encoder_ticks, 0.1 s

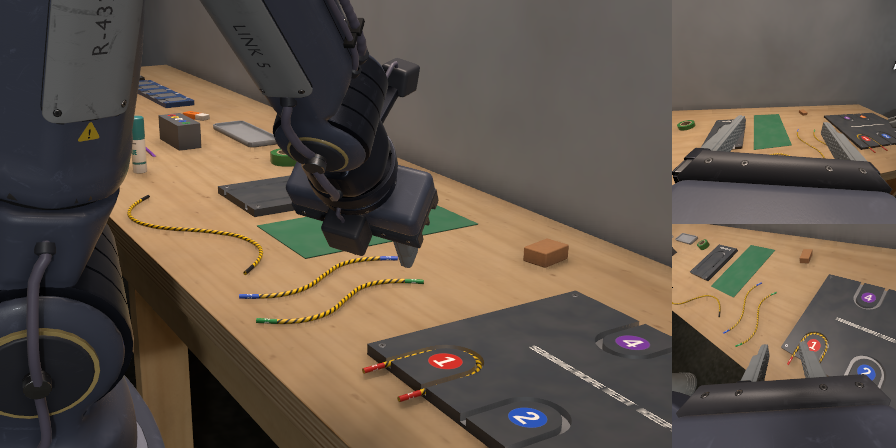R joints 13 4 22 138 56 7 98, 392 -96 1001, 53 48 -70, 56 -82 -14, 43. L joints 75 -8 -5 144 80 85 23, 303 333 1088, 96 -29 -7, -29 -96 -2, 110. Torso joints 508. Camera -56 -727 1282, 51 80 -32, 84 -54 0
2200,2093,2303,3619,2683,2130,3162,43,2896,1960,1989,3685,2958,3021,2310,110,508

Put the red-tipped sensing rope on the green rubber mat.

2165,2137,2390,3674,2690,1910,3299,35,2896,1960,1989,3685,2958,3021,2310,110,508
